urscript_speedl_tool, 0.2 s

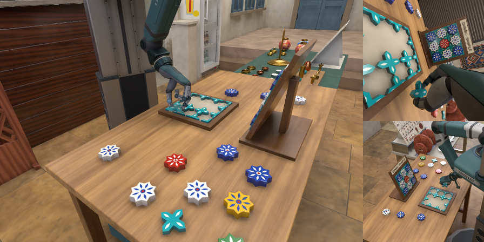R -27 327 682, -14 90 -40, 94 -1 -35, 15, tips 15 25 124, 16 67 125, 6 44 68. Base. Camera 392, -2 49 87, 100 4 0

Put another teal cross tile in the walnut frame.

speedl(in_tool([0.205, 0.037, -0.093, -0.30, 0.10, -0.59]), a=5)
rq_move(254)
set_thumb([0.000, 0.000, 0.000])
set_index([0.000, 0.000, 0.000])
set_middle([0.000, 0.000, 0.000])
set_base([0.000, 0.000, 0.00])
